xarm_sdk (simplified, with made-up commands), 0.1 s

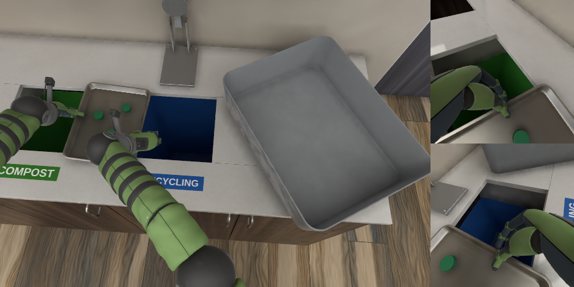R 757 266 927, 47 38 -80, 16 -92 -35, 22, tips 15 22 147, 23 59 144, 6 59 144. L 818 464 933, 35 -44 -83, -24 -89 37, 1, tips 16 -38 146, 22 -55 144, 6 -53 144. Camera 363 7 1792, 41 2 -91, 7 -100 1
right.set_servo_cartesian([757.3, 265.6, 927.4, -156.3, -29.5, -2.4])
right.set_gripper_position(159)
right.move_thumb(15.0, 22.0, 146.6)
right.move_index(23.1, 59.0, 143.9)
right.move_middle(6.1, 59.1, 143.8)
left.set_servo_cartesian([817.5, 463.6, 932.5, 155.7, -24.7, -4.6])
left.set_gripper_position(11)
left.move_thumb(15.6, -37.5, 146.4)
left.move_index(22.3, -55.5, 143.7)
left.move_middle(6.3, -52.6, 143.7)

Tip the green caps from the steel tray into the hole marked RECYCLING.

right.set_servo_cartesian([758.9, 267.1, 925.1, -156.3, -29.4, -2.4])
right.set_gripper_position(95)
right.move_thumb(15.0, 27.0, 146.6)
right.move_index(23.1, 54.0, 143.9)
right.move_middle(6.1, 54.1, 143.8)
left.set_servo_cartesian([817.6, 463.7, 933.2, 155.7, -25.0, -4.7])
left.set_gripper_position(0)
left.move_thumb(14.8, -66.4, 140.3)
left.move_index(19.4, -37.0, 135.5)
left.move_middle(5.5, -38.7, 136.9)
